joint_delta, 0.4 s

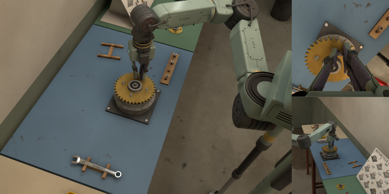R joints 67 104 -77 117 -71 95 101, 638 -43 107, 0 0 -100, -75 -66 0, 13. Torso joints 618. Base. Camera 337 621 903, 23 -57 -79, -89 -46 8

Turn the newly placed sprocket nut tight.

R514544477506527459862515 B500500500
